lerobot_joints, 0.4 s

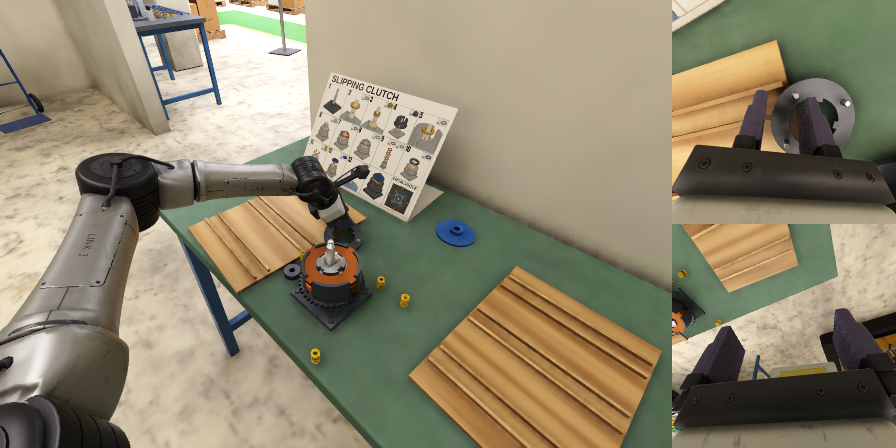R joints 128 7 -104 66 -52 99 -123, 534 1 392, 0 0 -100, 0 -100 0, 94. L joints 100 80 -114 88 -98 45 -7, 543 602 49, 53 6 -85, -26 -94 -22, 34. Torso joints 261. Base. Camera 204 72 569, 39 65 -65, 86 -52 0
{"right_j1.pos": 128.5, "right_j2.pos": 7.3, "right_j3.pos": -103.8, "right_j4.pos": 65.8, "right_j5.pos": -52.1, "right_j6.pos": 98.8, "right_j7.pos": -123.2, "right_grip.pos": 100, "left_j1.pos": 100.1, "left_j2.pos": 80.0, "left_j3.pos": -114.0, "left_j4.pos": 87.6, "left_j5.pos": -97.5, "left_j6.pos": 45.4, "left_j7.pos": -6.7, "left_grip.pos": 36, "t1.pos": 260.6, "forward.pos": 0.0, "left.pos": 0.0, "turn_left.pos": 0.0}

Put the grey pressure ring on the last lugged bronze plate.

{"right_j1.pos": 128.5, "right_j2.pos": 7.3, "right_j3.pos": -103.8, "right_j4.pos": 65.8, "right_j5.pos": -52.1, "right_j6.pos": 98.8, "right_j7.pos": -123.2, "right_grip.pos": 100, "left_j1.pos": 99.1, "left_j2.pos": 79.7, "left_j3.pos": -114.2, "left_j4.pos": 87.2, "left_j5.pos": -97.7, "left_j6.pos": 44.1, "left_j7.pos": -6.4, "left_grip.pos": 14, "t1.pos": 260.6, "forward.pos": 0.0, "left.pos": 0.0, "turn_left.pos": 0.0}
